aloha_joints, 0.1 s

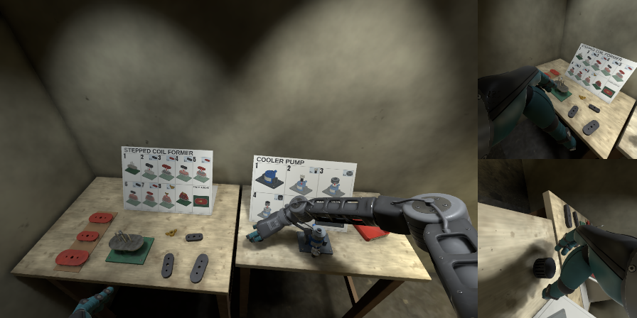R joints 67 67 -105 77 -23 30 41, 555 -414 42, 52 -3 -85, 9 100 2, 77, tips 14 0 125, 24 93 126, 6 92 125, -10 40 63. L joints 27 25 -38 139 12 -94 87, 460 39 330, 26 -57 -78, -93 -36 -4, 96, tips 15 12 123, 21 -106 124, 4 -106 125, -13 -107 122. Torso joints 423. Base. Camera 228 -53 800, 62 -48 -62, -61 -79 0
[0.472, 0.433, -0.659, 2.417, 0.215, -1.640, 1.519, 1.00, 0.015, 0.012, 0.123, 0.021, -0.106, 0.124, 0.004, -0.106, 0.125, -0.013, -0.107, 0.122, 1.165, 1.173, -1.831, 1.338, -0.393, 0.532, 0.714, 0.80, 0.014, 0.000, 0.125, 0.024, 0.093, 0.126, 0.006, 0.092, 0.125, -0.010, 0.040, 0.063, 0.423, 0.000, 0.000, 0.000]

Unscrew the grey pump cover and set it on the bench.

[0.472, 0.433, -0.659, 2.417, 0.215, -1.641, 1.519, 1.00, 0.015, 0.012, 0.123, 0.021, -0.106, 0.124, 0.004, -0.106, 0.125, -0.013, -0.107, 0.122, 1.264, 1.232, -1.874, 1.425, -0.480, 0.537, 0.830, 0.82, 0.014, -0.001, 0.125, 0.024, 0.094, 0.126, 0.006, 0.093, 0.125, -0.010, 0.040, 0.065, 0.423, 0.000, 0.000, 0.000]
